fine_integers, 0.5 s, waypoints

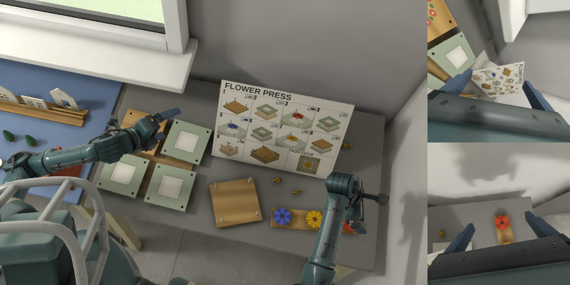R 542 -536 158, 15 -46 -87, -95 -32 0, 110. L 525 61 239, 81 -34 -48, 37 -33 87, 110. Base. Camera 42 -307 1358, 39 18 -90, 42 -91 0
54201,-53550,15761,22639,-16194,5861,11000,52489,6134,23942,19004,10558,8025,11000,0,0,0

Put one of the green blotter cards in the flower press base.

54202,-53559,15774,22648,-16198,5856,11000,44904,3529,18963,26214,6332,8011,11000,-3,0,0
